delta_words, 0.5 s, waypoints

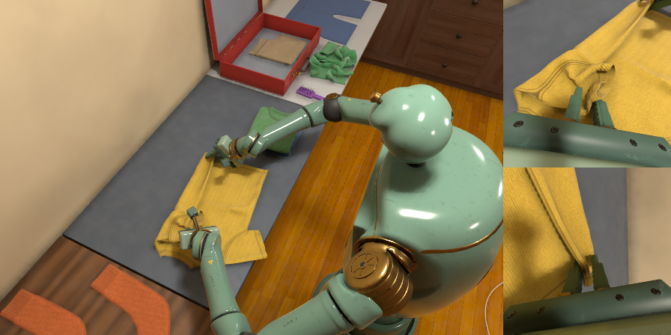R -134 1055 901, -73 64 24, -60 -77 21, 16. L -168 1056 604, -30 71 64, 95 17 27, 18. Base. Camera 1862, 1 78 63, 100 -1 0

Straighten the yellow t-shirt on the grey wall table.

R right 1 up 13 near 1 tipaway 0 open 8 L right 2 up 8 near 3 tipaway 0 open 12 B500500500
